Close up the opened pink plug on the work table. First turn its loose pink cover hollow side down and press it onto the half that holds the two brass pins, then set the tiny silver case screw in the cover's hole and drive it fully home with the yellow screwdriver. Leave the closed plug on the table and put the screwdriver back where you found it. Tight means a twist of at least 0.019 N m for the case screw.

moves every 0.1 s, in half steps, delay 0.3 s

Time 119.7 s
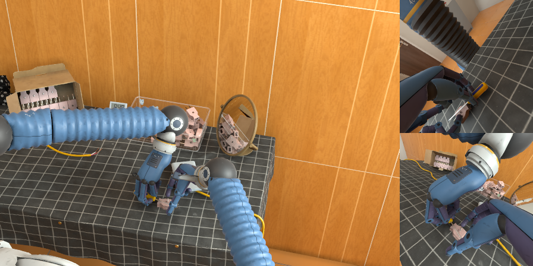C539 R491822573450587495488499599038t516495646i515561642m507534580r492523571e551794435 L476825578499600501548499588010t514472645i524445643m506448642r491464558e379753555

hold
Rt500499500
hold
Rt500499500
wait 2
Rt500499500
R498498499t500499500
R498500499498500499500
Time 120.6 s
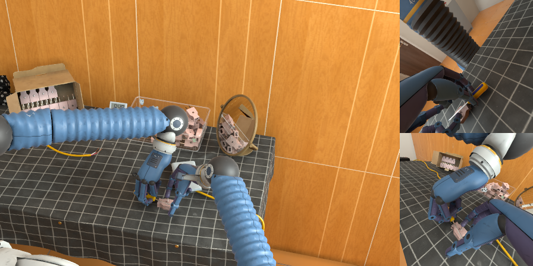C539 R491822572451586491480499598040t516492645i515561642m507534580r492523571e551794436 L476825577499600501548499588010t514472645i524445643m506448642r491464558e379753555

hold
R498498499t500499500
R498498499t500499500
hold
hold
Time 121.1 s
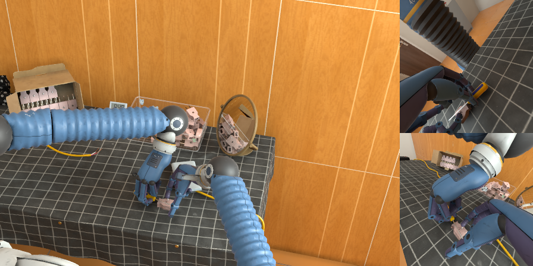C539 R491822572451587490480500598041t516491645i515561642m507534580r492523571e550794437 L476825577499600501548499588010t514472645i524445643m506448642r491464558e379753555

Rt500499500
Rt500499500
hold
hold
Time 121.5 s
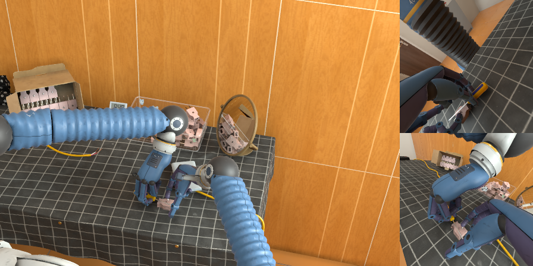C539 R491822572451587490480500598042t515490644i515560642m507534580r492523571e550794437 L476825577499600501548499588010t514472645i524445643m506448642r491464558e379753555

Rt500499500
Rt500499500
hold
hold
